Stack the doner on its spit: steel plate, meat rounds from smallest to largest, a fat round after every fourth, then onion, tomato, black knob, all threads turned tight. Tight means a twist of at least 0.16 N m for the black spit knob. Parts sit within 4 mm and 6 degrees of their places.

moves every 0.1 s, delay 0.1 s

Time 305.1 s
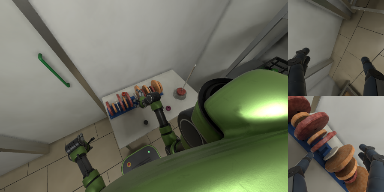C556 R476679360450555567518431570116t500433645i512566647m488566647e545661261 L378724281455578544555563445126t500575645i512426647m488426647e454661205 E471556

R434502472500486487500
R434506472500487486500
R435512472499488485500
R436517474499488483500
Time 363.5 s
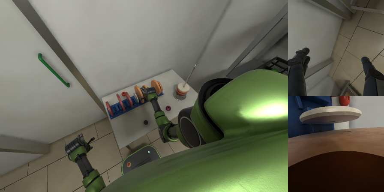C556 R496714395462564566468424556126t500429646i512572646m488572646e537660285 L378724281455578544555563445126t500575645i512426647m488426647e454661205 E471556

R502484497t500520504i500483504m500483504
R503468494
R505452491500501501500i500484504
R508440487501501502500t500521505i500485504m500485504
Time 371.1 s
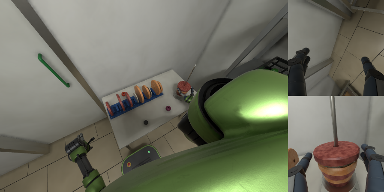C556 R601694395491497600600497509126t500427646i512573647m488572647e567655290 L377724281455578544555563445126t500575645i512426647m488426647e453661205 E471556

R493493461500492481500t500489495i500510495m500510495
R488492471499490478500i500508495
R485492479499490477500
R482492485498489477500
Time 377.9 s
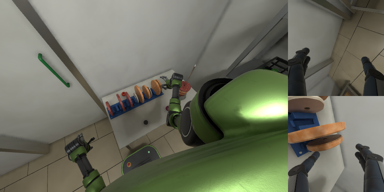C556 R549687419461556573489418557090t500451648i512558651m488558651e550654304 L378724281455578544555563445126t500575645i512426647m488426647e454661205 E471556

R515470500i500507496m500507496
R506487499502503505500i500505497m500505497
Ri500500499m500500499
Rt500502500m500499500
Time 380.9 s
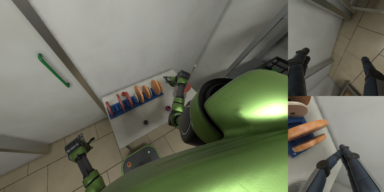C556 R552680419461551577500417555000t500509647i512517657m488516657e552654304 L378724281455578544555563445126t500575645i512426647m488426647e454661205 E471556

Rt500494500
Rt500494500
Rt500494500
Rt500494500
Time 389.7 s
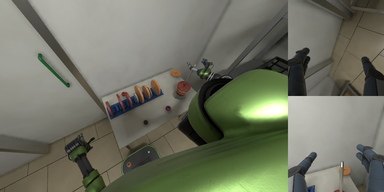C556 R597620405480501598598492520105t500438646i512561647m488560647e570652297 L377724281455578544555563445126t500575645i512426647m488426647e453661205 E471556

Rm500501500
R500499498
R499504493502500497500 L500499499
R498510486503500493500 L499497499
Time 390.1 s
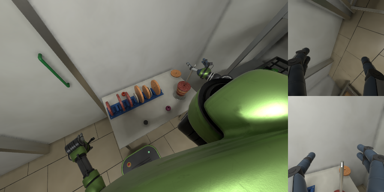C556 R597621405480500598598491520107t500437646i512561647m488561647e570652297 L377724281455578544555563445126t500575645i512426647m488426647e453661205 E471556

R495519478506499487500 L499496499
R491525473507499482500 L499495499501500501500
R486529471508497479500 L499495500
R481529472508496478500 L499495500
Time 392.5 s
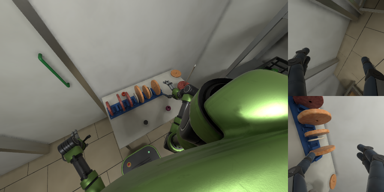C556 R540669376439540568482409537107t500437646i512561647m488561647e543662270 L375706284449570550550571450126t500575645i512426647m488426647e455661204 E471556

R473518483499486480500 L498488501501500501500
R474517482499486480500 L498488501502500501500
R475517481500485480500 L498487501502500502500
R476517480500485480500 L499487501
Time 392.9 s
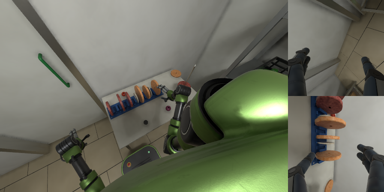C556 R532675371439553559459415534107t500437646i512561647m488561647e542662266 L374702284449569551549572451126t500575645i512426647m488426647e455661204 E471556

R477516479500485480500 L499488500501500502500
R478516477500486480500 L499488501
R479516476500486480500 L498488501502500501500
R481515474500486480500 L498488501502500501500
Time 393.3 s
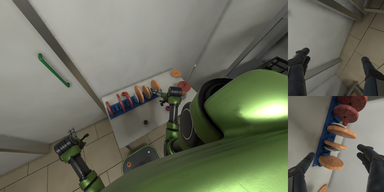C556 R525681364444567549435428525107t500437646i512561647m488561647e542661260 L374698285447568551548574452126t500575645i512426647m488426647e455661204 E471556

R482515473500485480500 L499489500502500501500
R483514471500485481500 L499489500
R485515470501485481500 L499490500501500501500
R486515468501485481500 L499491501501500501500
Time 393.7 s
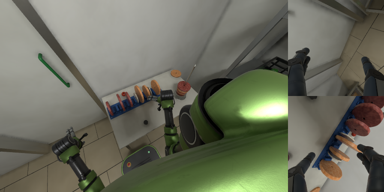C556 R519687355453578540418445512107t500437646i512561647m488561647e544661253 L373695285447566553547575453126t500575645i512426647m488426647e455661205 E471556

R488515466501484481500 L499491501501500502500
R490515464502484481500 L499492501
R492517462502484481500 L499492500501500501500
R495518460502484482500 L500493500501500501500
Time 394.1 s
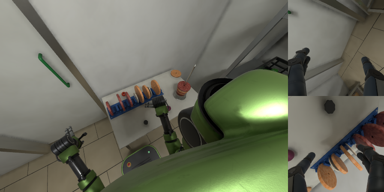C556 R516692343465587535407464495107t500437646i512561647m488561647e551659245 L373692286446565553546576454126t500575645i512426647m488426647e454661205 E471556

R498519457502483483500 L500494500
R502520455503483483500 L500495500501500501500
R506521453503482484500 L500495500
R510521455504483485500 L500495500
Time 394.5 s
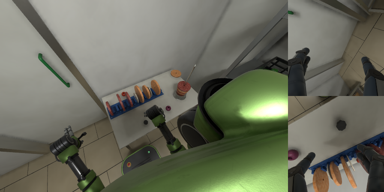C556 R516699329477592532404484476107t500437646i512561647m488561647e564654238 L373691286445564554545577455126t500575645i512426647m488426647e454661205 E471556

R512517462503485488500 L500496500
R512513471502488491500 L500496500
R508507483501493494500
R504504491
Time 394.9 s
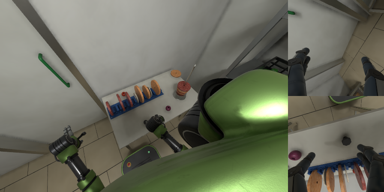C556 R520704318483593532408496461107t500437646i512561647m488561647e577649236 L372689287445564554545577455126t500575645i512426647m488426647e454661205 E471556

hold
hold
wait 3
L500500500
R500501500 L499500500
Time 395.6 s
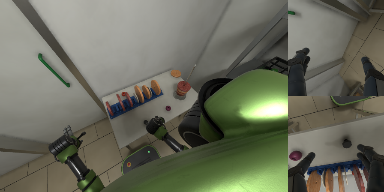C556 R521704318484593532408497461107t500437646i512561647m488561647e578649236 L372689286445564554545577455126t500575645i512426647m488426647e454661205 E471556

hold
hold
hold
hold
B500497500
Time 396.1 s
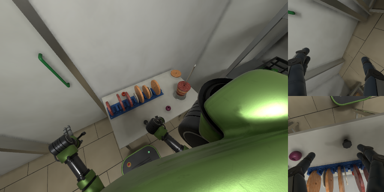C556 R520705318484593532408497461107t500437646i512561647m488561647e578649236 L372689287445564554545577455126t500575645i512426647m488426647e454661205 E471556

B500490500
B500481500
B500473500
B500465500
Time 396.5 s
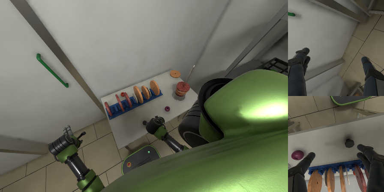C556 R521704318484593532408498461107t500437646i512561647m488561647e579649237 L373690287445564554545577455126t500575645i512426647m488426647e455661206 E471556

B500458500
B500452500
B501446499
B501440499
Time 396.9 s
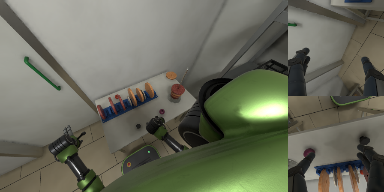C556 R521704318484593532408498461107t500437646i512561647m488561647e578649236 L372690287445564554545577455126t500575645i512426647m488426647e454661206 E471556

B500435500
R502500501 B500432500
B500429500
B501427500
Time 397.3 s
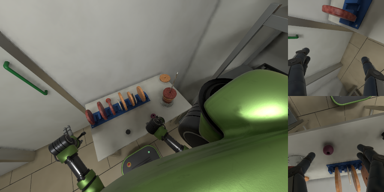C556 R521704318484593532408497461107t500437646i512561647m488561647e575649234 L372689287445564554545577455126t500575645i512426647m488426647e451661204 E471556

B500425500
B500425499
B500426499
B501428500
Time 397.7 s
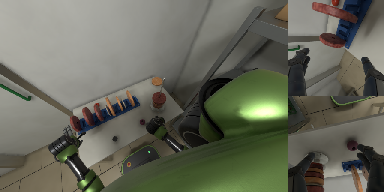C556 R520704318484593532408497461107t500437646i512561647m488561647e578649236 L372689287445564554545577455126t500575645i512426647m488426647e454661205 E471556

B501430500
B500434500
B500439500
B500444500
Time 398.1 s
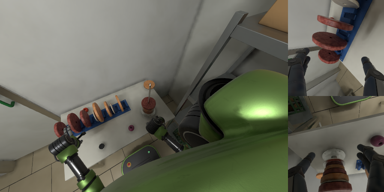C556 R520705317484593532408497461107t500437646i512561647m488561647e577649235 L372689286445564554545577455126t500575645i512426647m488426647e453661205 E471556

B500449499
B500456499
B500463500
B501471500
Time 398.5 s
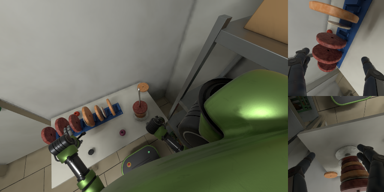C556 R520705317484593532408497461107t500437646i512561647m488561647e577649235 L372689286445564554545577455126t500575645i512426647m488426647e453661205 E471556

B500478500
B500487500
hold
L499500498501500500500
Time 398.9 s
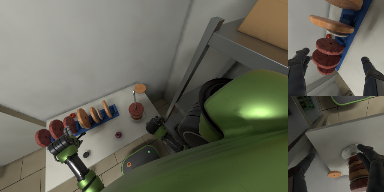C556 R520705317484593532408497461107t500437646i512561647m488561647e577649235 L371689286445564554545577455126t500575645i512426647m488426647e453661205 E471556

hold
hold
hold
hold
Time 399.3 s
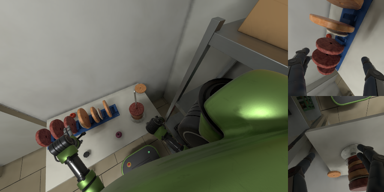C556 R521704318484593532408498461107t500437646i512561647m488561647e578649236 L372689287445563554545577455126t500575645i512426647m488426647e455661205 E471556

Rt500502500
Rt500518506i500492504m500492504
Rt500546508i500472508m500472508
Rt500570501i500456508m500456508
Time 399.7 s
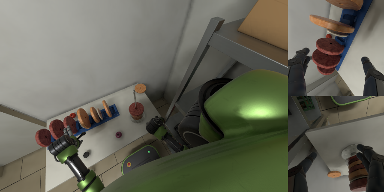C556 R521704318484593532408497461084t500453651i512554650m488554650e578649236 L372689286445563554545577455126t500575645i512426647m488426647e454661205 E471556

Rt500582483i500455505m500455505
Rt500564476i500470501m500470501
Rt500535481
Rt500518488i500489499m500489499
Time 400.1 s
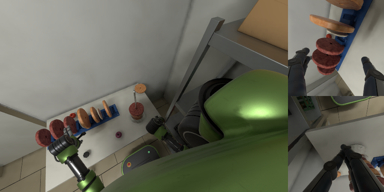C556 R521704318484593532408497461000t500520644i512522657m488522657e578649236 L372689286445563554545577455126t500575645i512426647m488426647e454661205 E471556

Rt500515490i500489499
Rt500496502
Rt500495502m500488498
Rt500495502
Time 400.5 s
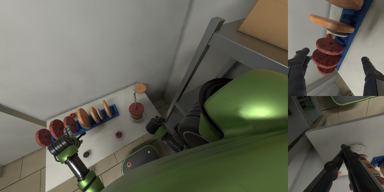C556 R521704318484593532408497461000t500514647i512519657m488518657e578649236 L372689287445563554545577455126t500575645i512426647m488426647e454661205 E471556

Rt500494502
Rt500494502
Rt500494501
Rt500494501
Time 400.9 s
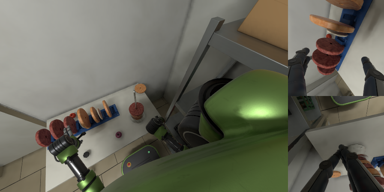C556 R521704318484593532408497461000t500510648i512515657m488514656e578649236 L372689287445563554545577455126t500575645i512426647m488426647e454661205 E471556

Rt500494501
Rt500494501
Rt500494501
Rt500494500
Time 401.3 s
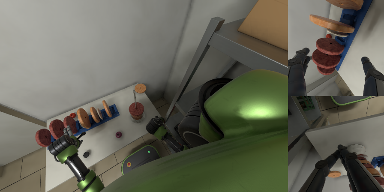C556 R521704318484593532408497461000t500506648i512512656m488512656e578649236 L372689287445563554545577455126t500575645i512426647m488426647e454661205 E471556

Rt500494500
Rt500494500
Rt500494500
Rt500494500
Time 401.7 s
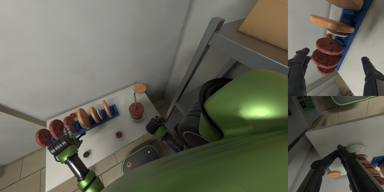C556 R521704318484593532408497461000t500500647i512511656m488511655e578649236 L372689286445563554545577455126t500575645i512426647m488426647e454661205 E471556

R499501507501499500500t500494499
R497502519502498500500t500494499
R494504537504496500500t500494499
R492505552506494500500t500494499
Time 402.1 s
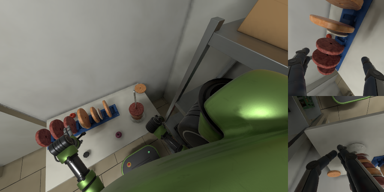C556 R519705323483593533409498459001t500493646i512511656m488511655e573650236 L372689287445563554545577455126t500575645i512426647m488426647e454661205 E471556

R490505564506491499500t500494498
R488505570506490499500t500494498
R486504572505489499500t500492499
R484504572504488499500t500490501
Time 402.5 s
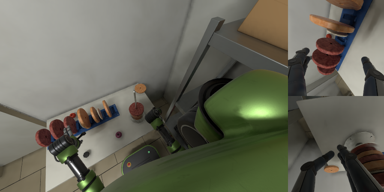C556 R515707345480591536414501449008t500485644i512511656m488511655e558657243 L372689286445563554545577455126t500575645i512426647m488426647e454661205 E471556

R483504572504487499500t500489501
R481503572503487499500t500488501
R480503572503487499500t500489500
R479503571503487499500t500491500
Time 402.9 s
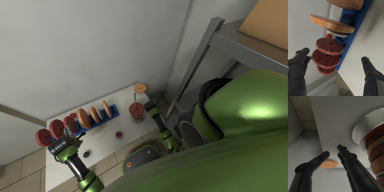C556 R508709371475590536423504436023t500470645i512511656m488511655e546661259 L372689286445563554545577455126t500575645i512426647m488426647e454661205 E471556

R479504571504487499500
R479504570504487499500t500497500
R479504570504488499500
R479505570504488499500
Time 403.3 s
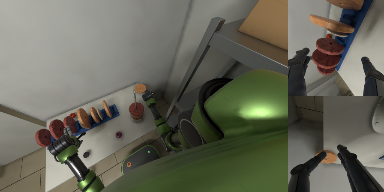C556 R502710391472589535432507427027t500467645i512511656m488511655e538661279 L372689286445563554545577455126t500575645i512426647m488426647e454661205 E471556

R478506570504488499500
R478508570504488499500
R478509568504487499500
R478511566504487500500
